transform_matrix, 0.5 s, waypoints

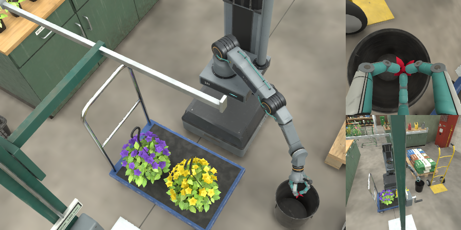R 416 653 313, 53 35 -77, 56 -83 1, 13, tips 0 -16 132, 12 7 132, -12 7 132. Camera 1293 699 2433, -39 -37 -84, -55 83 -12
matrix: 0.638 0.559 0.529 0.416 0.436 -0.829 0.351 0.653 0.635 0.006 -0.773 0.313; gripper: 0.013; thumb: 0.000 -0.016 0.132; index: 0.012 0.007 0.132; middle: -0.012 0.007 0.132

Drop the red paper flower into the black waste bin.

matrix: 0.635 0.562 0.530 0.420 0.434 -0.827 0.357 0.656 0.639 0.003 -0.769 0.293; gripper: 0.000; thumb: 0.000 -0.015 0.131; index: 0.007 0.004 0.129; middle: -0.010 0.008 0.132
